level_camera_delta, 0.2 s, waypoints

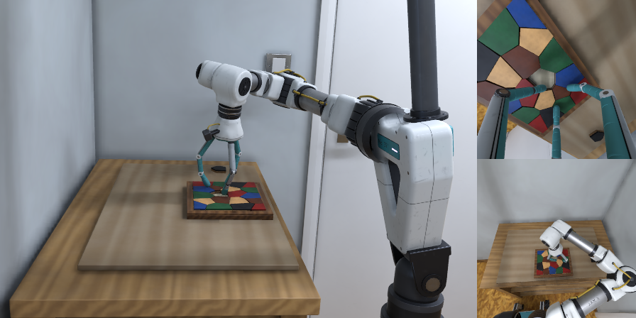R -31 431 1372, -8 98 20, -39 -21 90, 50, tips 0 -31 199, 28 16 200, -27 16 199. Base. Camera 476, 1 25 97, 100 -4 0

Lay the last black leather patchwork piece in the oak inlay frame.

R501500502500500500499t500500500i500500500m500500500 B500500500
